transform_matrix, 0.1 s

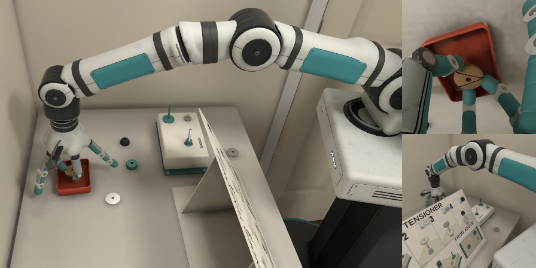R 778 137 817, -1 0 -100, 62 -78 0, 31, tips 0 -24 146, 89 -29 145, 14 18 146, -13 19 146, -99 -33 140. Base. Camera 485 765 1550, -1 -75 -66, -99 -9 12
matrix: 0.782 0.624 -0.006 0.778 0.624 -0.782 -0.004 0.137 -0.007 -0.001 -1.000 0.817; gripper: 0.031; thumb: 0.000 -0.024 0.146; index: 0.089 -0.029 0.145; middle: 0.014 0.018 0.146; ring: -0.013 0.019 0.146; little: -0.099 -0.033 0.140
base: 0.000 0.000 0.000

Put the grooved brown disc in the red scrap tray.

matrix: 0.782 0.624 -0.003 0.778 0.624 -0.782 -0.003 0.137 -0.005 0.001 -1.000 0.812; gripper: 0.016; thumb: 0.000 -0.015 0.142; middle: 0.010 0.012 0.143; ring: -0.009 0.011 0.142; little: -0.101 -0.033 0.139
